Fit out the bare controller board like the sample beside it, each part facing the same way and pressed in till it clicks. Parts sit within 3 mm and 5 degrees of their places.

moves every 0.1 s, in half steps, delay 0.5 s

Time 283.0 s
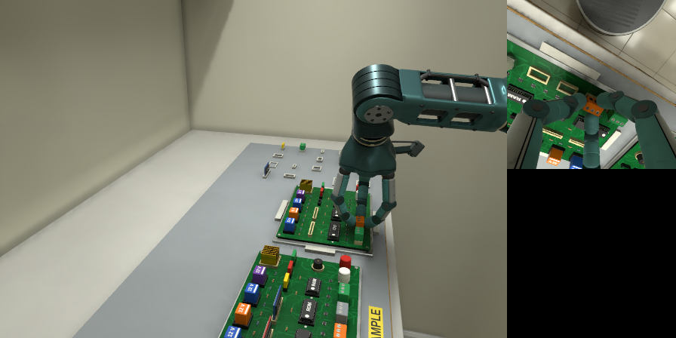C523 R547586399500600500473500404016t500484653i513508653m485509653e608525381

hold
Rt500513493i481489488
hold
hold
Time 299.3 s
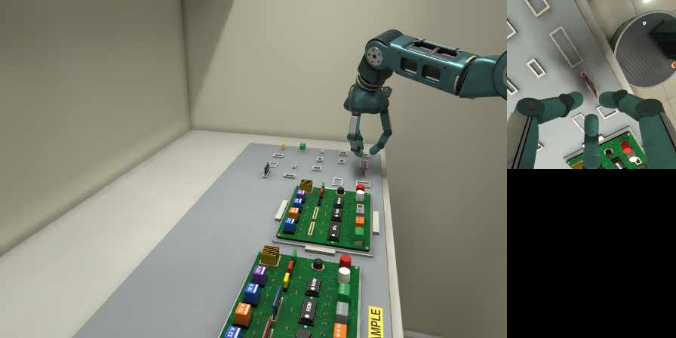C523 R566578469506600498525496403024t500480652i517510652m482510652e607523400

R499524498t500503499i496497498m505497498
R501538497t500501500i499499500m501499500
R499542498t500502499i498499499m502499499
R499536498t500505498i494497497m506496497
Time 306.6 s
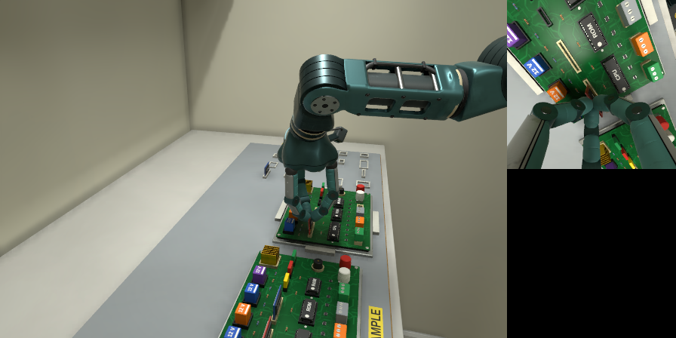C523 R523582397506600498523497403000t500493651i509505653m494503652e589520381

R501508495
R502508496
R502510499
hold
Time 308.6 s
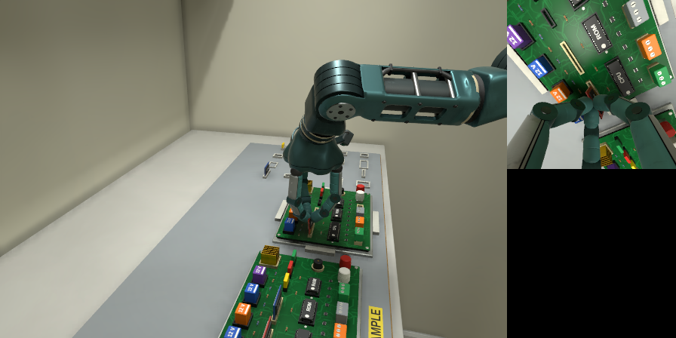C523 R523583398498600503523503403000t500493651i509505653m494504651e594522381

R505512504
R504512507
R505512509
R506512510
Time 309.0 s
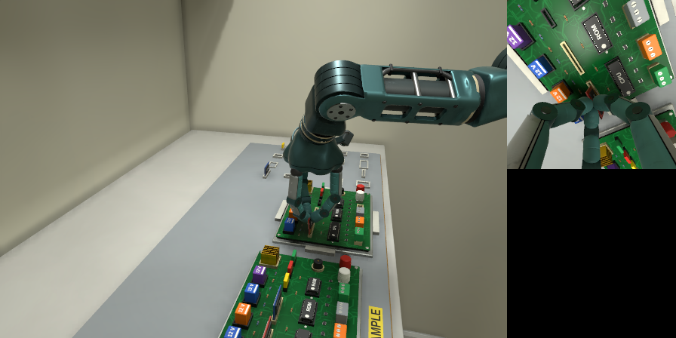C523 R523583398498600502523503403000t500493651i509505652m494504651e594522381

R507514512
R505516513
R506518510
R506520506i490494495
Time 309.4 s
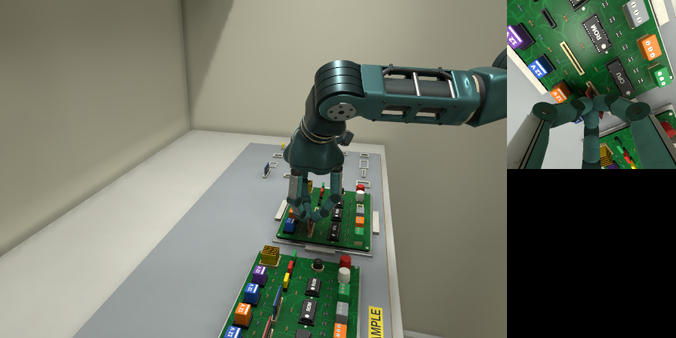C523 R523583398498600502523503403000t500493651i509505652m494504651e594522381

Ri489494495m508495496
Rt500506497i488493494m509495495
Ri487492493m510494494
Rt500507496i486492492m511494493
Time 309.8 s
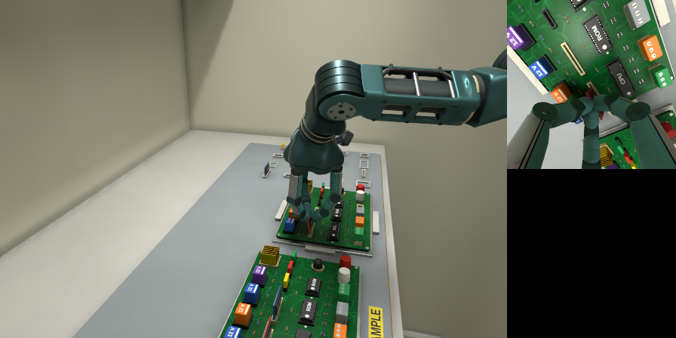C523 R523583398498600502523503403000t500493651i509505652m494504651e594522381

R505518509t500508496i485491492m512493493
R506518510
R507516512
R506516515
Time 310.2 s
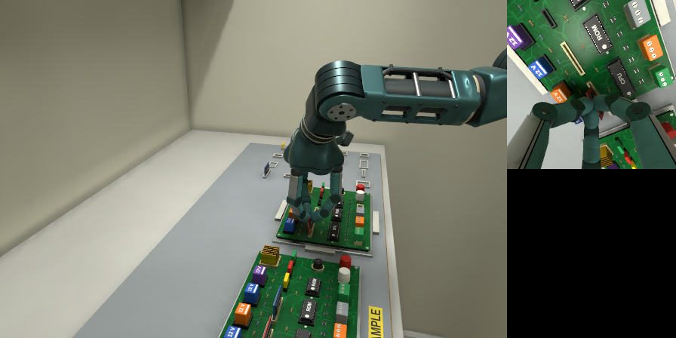C523 R523583398498600502523503403000t500493651i509505652m494504651e594522381

R507518516
R507520516
R507524516i485491491
R508524514
R506526510
hold
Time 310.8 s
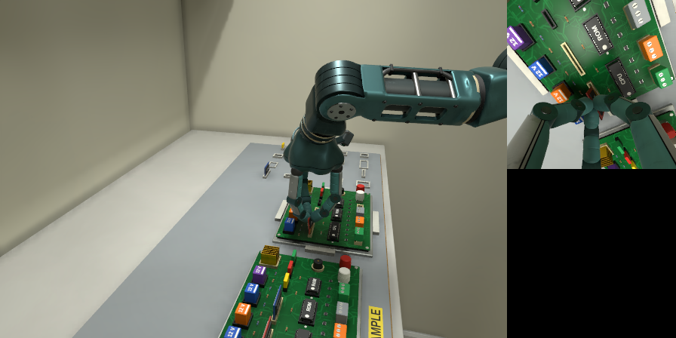C523 R523583399498600502523503403000t500494651i509505652m494504651e594522381

Ri485491492
hold
R507524512
hold
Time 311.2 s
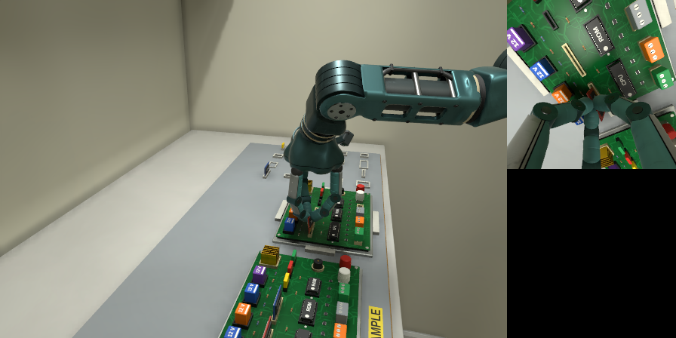C523 R524583399497600502523503403000t500494651i509505652m494504651e594522381

R508524514
R507522516
R509522518
R510524520
R510526520
R509528518
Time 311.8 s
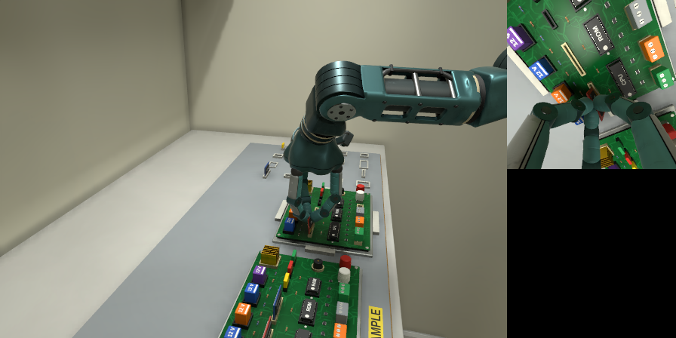C523 R523584399497600502523503403000t500494651i509505652m494504651e594522381

R509530515
R507532512
hold
hold
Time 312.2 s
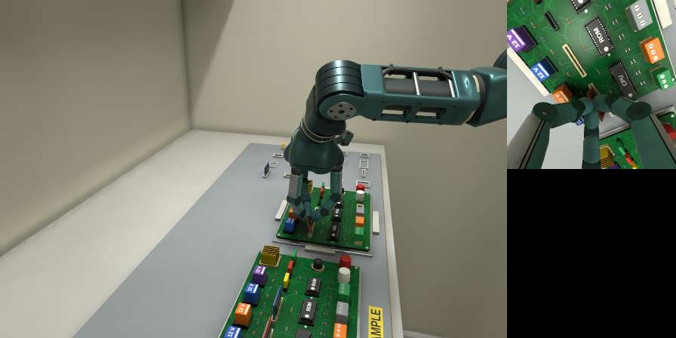C523 R524583399497600502523503403000t500494651i510506652m494504651e595522381

hold
R508524509
hold
R507524512
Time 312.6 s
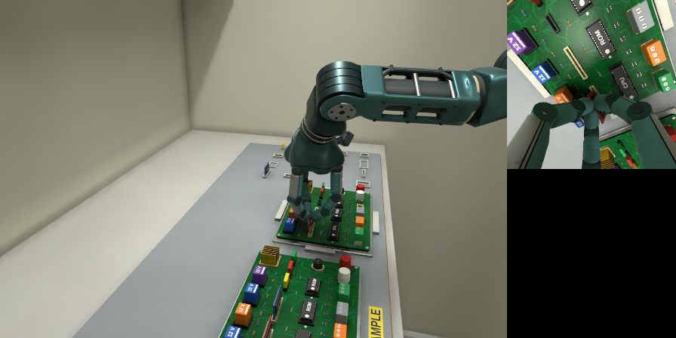C523 R524584400497600502523503403000t500494651i510506652m493504651e594522381

hold
R507526512
R507528512
R508530509
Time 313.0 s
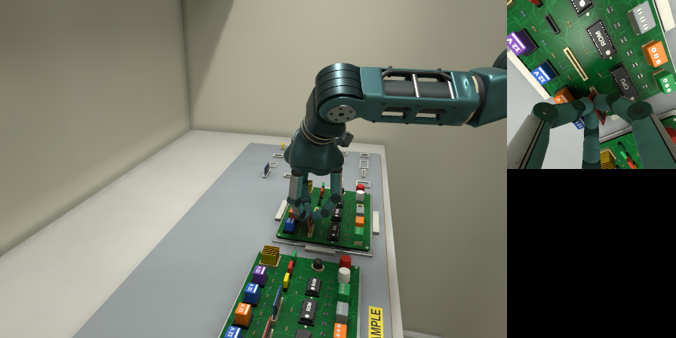C523 R524584400497600502523503403000t500494651i510506652m493504651e594522381

R507532508
hold
hold
R508528509
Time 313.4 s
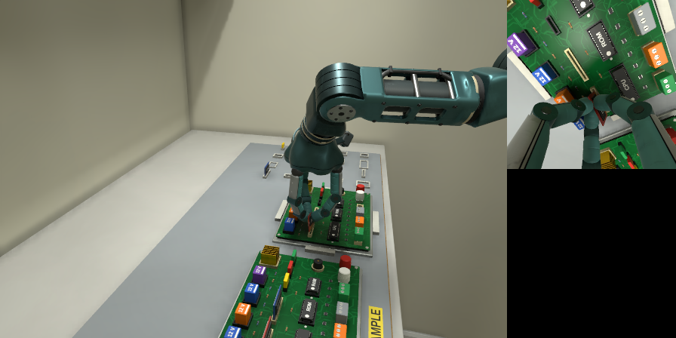C523 R524584401497600502523503403000t500494651i510506652m493504651e594522381

R507528512
hold
R507530512
R507532512
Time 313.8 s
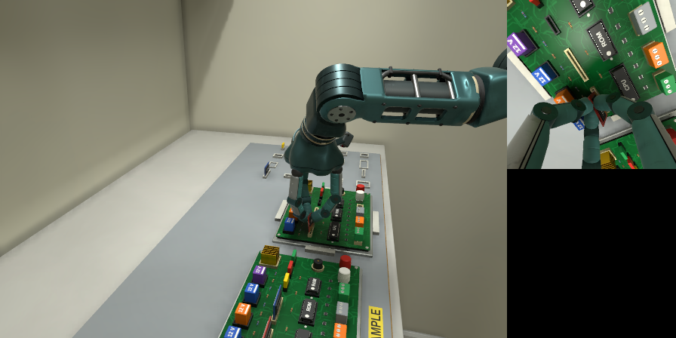C523 R524585400497600503523503403000t500494650i510506652m493504651e594522381

R507534512
hold
R508532509
hold
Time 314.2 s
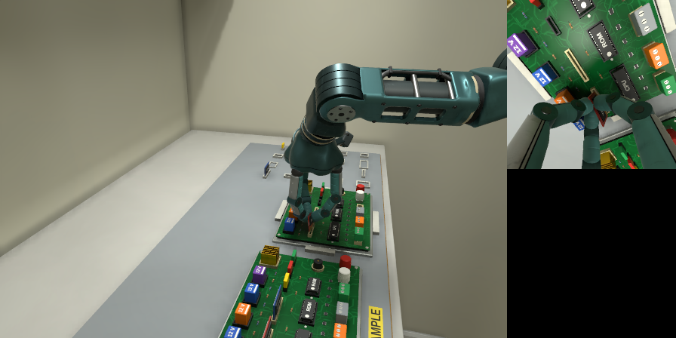C523 R524585401497600502523503403000t500494650i510506652m493504651e594522381

hold
R506524506t500508496i482489491m514492491
R503516505t500509495i481489490m515491490
R502510503500500500500
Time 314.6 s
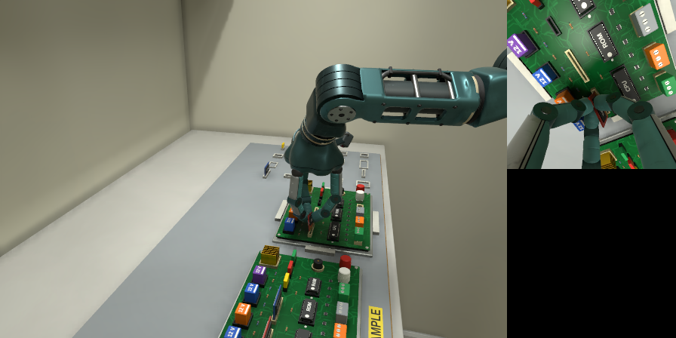C523 R524585401497600502523503403000t500494650i510506652m493504651e594522381

R501502502501500502500
R502500499509500507500
R504502495518498510500
R505502492527498514500
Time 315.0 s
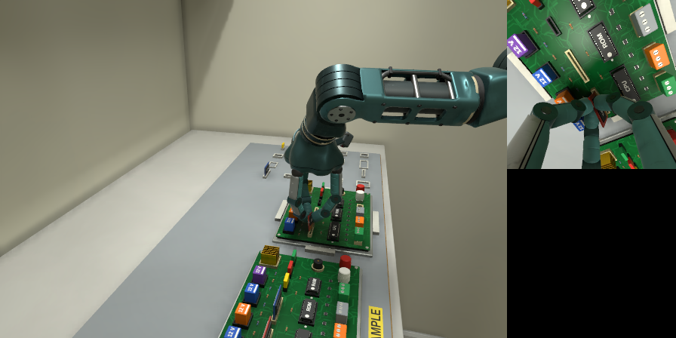C523 R524585401498600503523503403000t500494650i510506652m493504651e594522381

R505502492527500514500
R502502496520500509500
hold
Ri481489488
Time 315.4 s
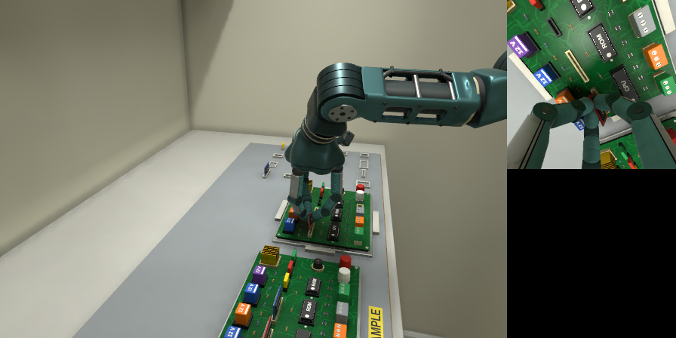C523 R524584401495600506523507403001t500494651i510506653m494504652e598523380

hold
hold
R498500501500502496500
R496496500504504491500
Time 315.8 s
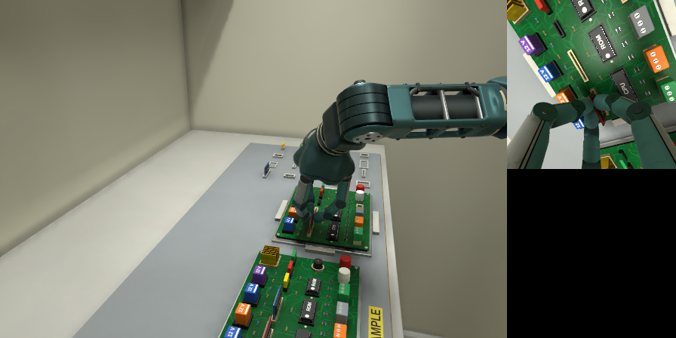C523 R525584400488597521522524405000t500494651i510506653m494504652e601523379

R495496499510504489500
R496500498514502489500
hold
R499500498
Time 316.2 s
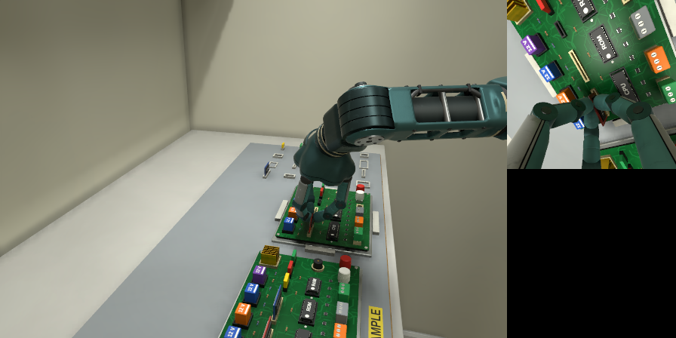C523 R525584400488597521522524405000t500494651i510506653m494504652e600523378

hold
hold
R498502501503502498500
R499502498508502498500
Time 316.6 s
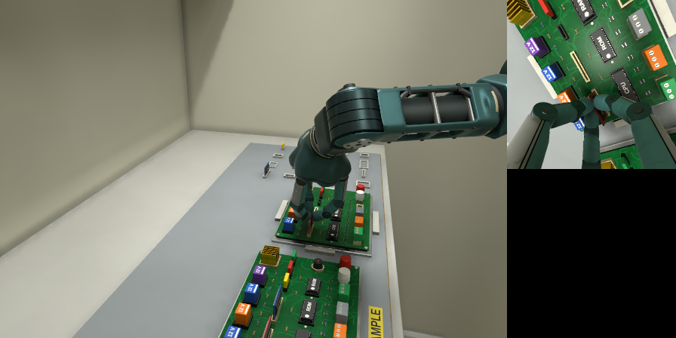C523 R524584400496596528522528407000t500494651i510506653m494504652e595522377

R498502497510502497500
R498504497510502497500
R498502497508500498500
R499502498506500499500
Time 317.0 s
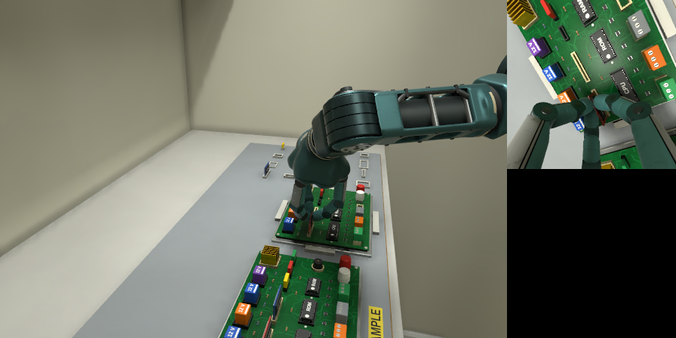C523 R524583400496596528522529407000t500494651i510506653m494504652e594521377

R500502500504500500500
Rm514492491
Ri480489488
hold
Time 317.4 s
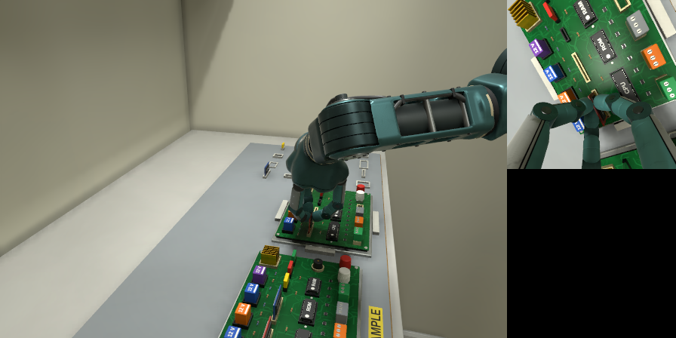C523 R524584399499594535521534408000t500494651i510506653m494504652e591520375

Rt500507496i485491491m511494493
Rt500502499i495497498m504498498
Rt500499500i501500500m499500500
Rt500499500m499501500
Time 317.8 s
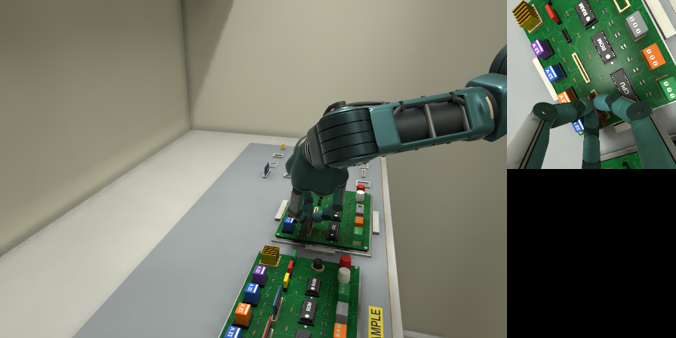C523 R524584399499593537522536409000t500494651i510506653m494504652e591520375

Rt500498500i501501500m498501500
Rt500498499i501501499m498501499
Rt500494500i504502499m494503500
Rt500493501i505503499m492504500
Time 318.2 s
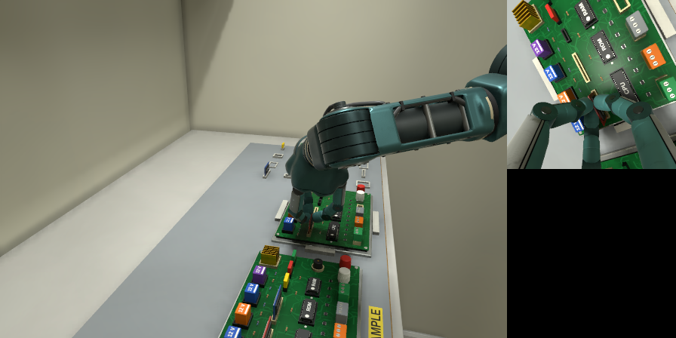C523 R524584399499593537522536409002t500493651i511506653m493504652e591520375

Rt500493502i503502500m494503501
Ri501500500
hold
Rt500499500
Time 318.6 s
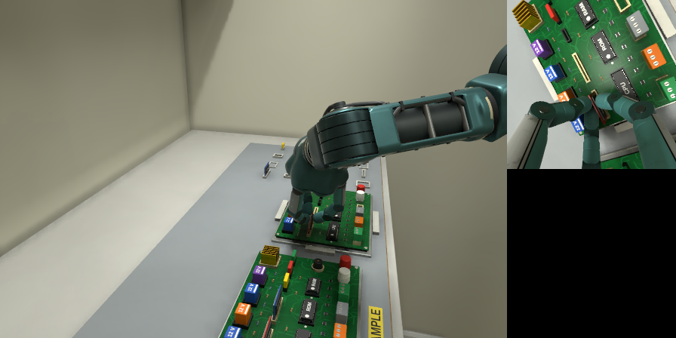C523 R524584399499593537522536409007t500491651i513508653m491505652e591520375

Rt500499500
R500500500495500499500
R498500501486500497500
R498500501476500495500
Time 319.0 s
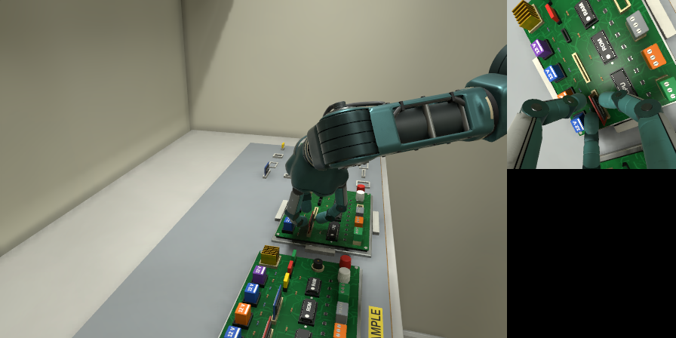C523 R524584399499593537522536409019t500483652i516509652m485509652e591520375

R498500501469498495500
R499500503466498494500
R499500503466498494500
R498500501468500493500
R498500501474500495500
R498500501485500498500
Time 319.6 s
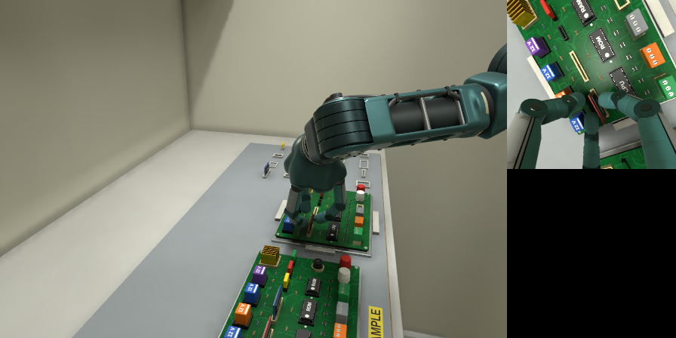C523 R524584399501596529522528407020t500482652i516509652m485509652e591520376

R498500501493500500500
hold
R500500500500500500500
hold
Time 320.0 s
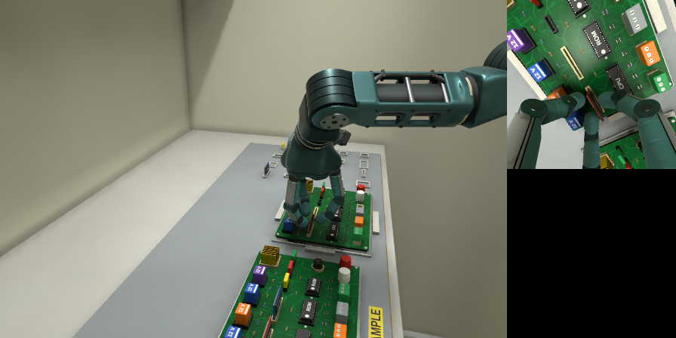C523 R524584399505600503524502403020t500482652i516509652m485509652e590520381

hold
R500502500t500505500i496498500m504498500
R502502499
R502502499t500505500i496498500m504497500
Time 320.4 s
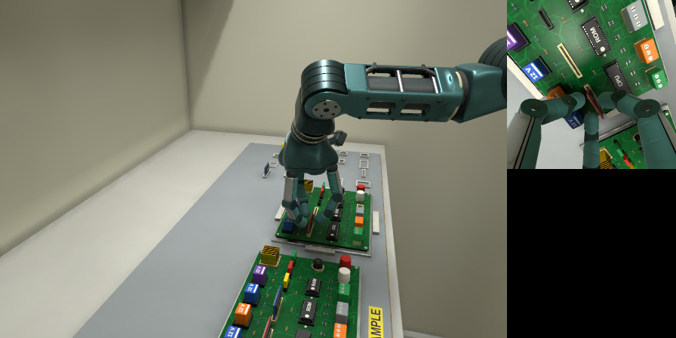C523 R524584399506600498524497403020t500482652i516509652m485509652e590520382

Rt500505500i496497500m505497500
Rt500505500i496498500
Rt500505500i495497500m505497500
Rt500499500i500500499m505497500
Ri500500499m506497499
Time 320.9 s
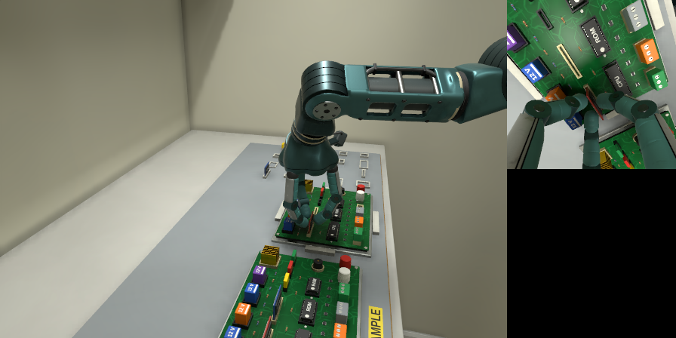C523 R524585399506600498524497403012t500487652i513507652m488507653e590520381

Rt500506497i493496496m506496496
Rt500511495i487493493m510494492
Rt500508497i489494495m508496494
Rt500507497i489493494m509495494
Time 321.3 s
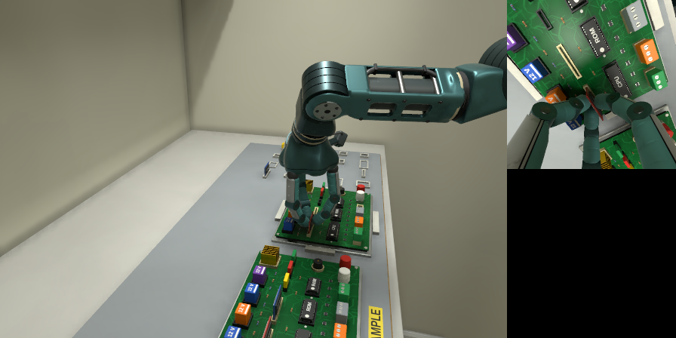C523 R524585399506600498524497403006t500490653i511507654m491505654e590520381

R500500500t500508496i486492493m511494493
R500506500t500512493i482490489m515492490
R500512500i481489488m516491489
R502516499t500512493
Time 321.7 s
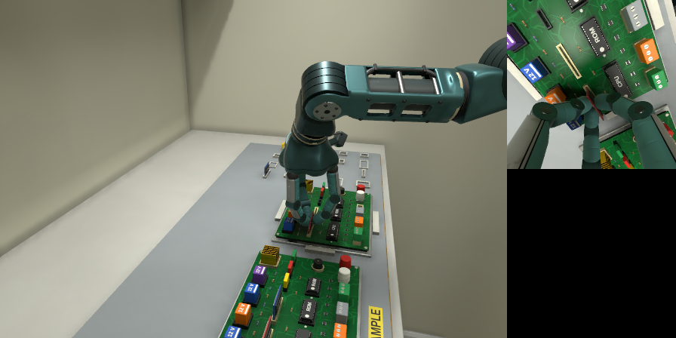C523 R524585399506600498524497403003t500492652i511506653m493504652e590520381

R503520498t500513493i479488487m518490488
R503522498t500515491i477487485m520489486
R503526498t500516491i476486484m521488485
hold
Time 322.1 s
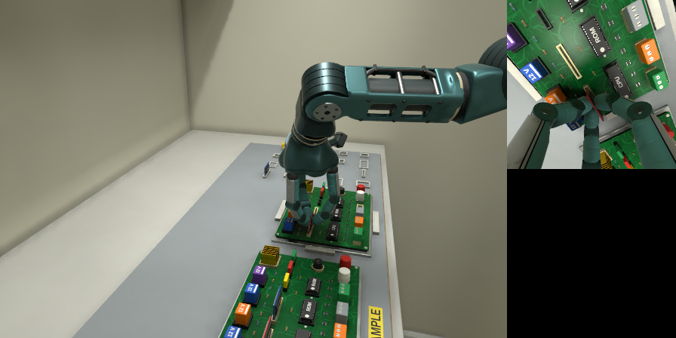C523 R524586399506600498524497403001t500493651i511506652m493504652e590520381

hold
R504516500
R503508501
R502500499
